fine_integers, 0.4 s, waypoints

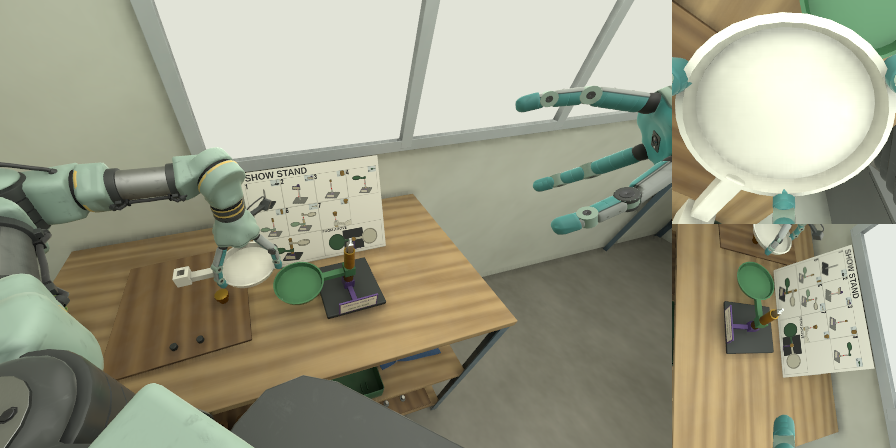R 465 -72 1352, -9 84 -54, 95 24 20, 142, tips 0 -82 147, 71 41 147, -71 41 147. L 381 398 1031, 0 0 -100, 35 -94 0, 123, tips 0 72 147, 59 -34 147, -60 -35 147. Base. Head 25 42. Camera 101 37 1520, 67 31 -67, 42 -91 0
46451,-7232,135195,-13251,-18943,-9465,14210,0,-8181,14668,7069,4080,14674,-7070,4079,14674,38143,39814,103143,30882,5597,56,12332,0,7229,14699,5853,-3365,14740,-5988,-3466,14707,0,0,0,4370,7321

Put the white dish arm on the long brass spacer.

46516,-7255,135233,-13247,-18942,-9464,14210,0,-8180,14669,7067,4079,14675,-7068,4079,14675,46989,27586,109387,30904,5479,27,10835,0,4110,14812,2003,-1254,14447,-2067,-1004,14503,0,-24,-4,4397,7309
